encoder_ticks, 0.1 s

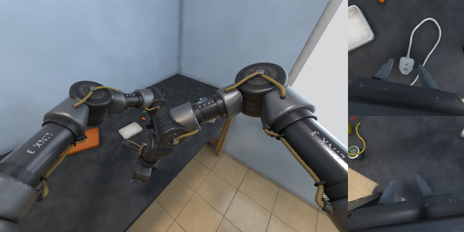R joints 100 -7 -111 105 -39 -7 -69, 396 161 920, 1 49 -87, 100 -2 0, 53. L joints 92 3 -119 58 -58 2 -25, 693 117 847, 28 3 -96, 11 -99 0, 64. Torso joints 724. Base. Camera 136 3 1430, 77 3 -64, 4 -100 0
3186,1970,784,3237,1603,1971,1265,53,3090,2084,689,2704,1384,2068,1765,64,724,0,0,2048

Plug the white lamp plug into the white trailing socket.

3186,1970,784,3237,1603,1971,1265,53,3079,2081,685,2691,1393,2065,1759,64,724,0,0,2048
